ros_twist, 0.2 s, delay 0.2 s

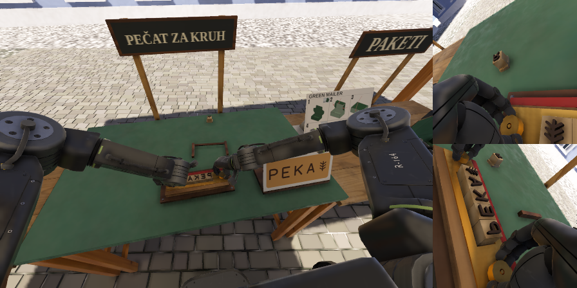R 478 -104 47, 0 0 -100, 78 63 0, 24, tips 12 20 104, 20 57 105, 5 56 106, -8 34 55, -18 33 50. L 481 106 47, 0 0 -100, -73 -68 0, 18, tips 13 -23 104, 20 -55 105, 4 -54 105, -8 -33 53, -18 -33 48. Base. Camera 134 -16 609, 67 -13 -73, -19 -98 0

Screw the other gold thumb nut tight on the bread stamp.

right_twist: {linear: {x: 0.001, y: 0.004, z: 0.000}, angular: {x: -0.01, y: -0.02, z: -1.32}}
right_gripper: {position: 0.005}
right_thumb: {thumb_x: 0.007, thumb_y: 0.028, thumb_z: -0.008}
right_index: {index_x: 0.003, index_y: -0.006, index_z: -0.004}
right_middle: {middle_x: 0.004, middle_y: -0.021, middle_z: -0.010}
right_ring: {ring_x: 0.000, ring_y: 0.000, ring_z: -0.006}
right_little: {little_x: 0.004, little_y: 0.006, little_z: -0.008}
left_twist: {linear: {x: -0.001, y: 0.002, z: 0.000}, angular: {x: 0.00, y: 0.00, z: -1.30}}
left_gripper: {position: 0.003}
left_thumb: {thumb_x: 0.000, thumb_y: 0.000, thumb_z: 0.000}
left_index: {index_x: 0.000, index_y: 0.000, index_z: 0.000}
left_middle: {middle_x: 0.000, middle_y: 0.000, middle_z: 0.000}
left_ring: {ring_x: 0.000, ring_y: 0.000, ring_z: -0.007}
left_little: {little_x: -0.002, little_y: 0.000, little_z: -0.005}
cmd_vel: {linear: {x: 0.000, y: 0.000}, angular: {z: 0.00}}
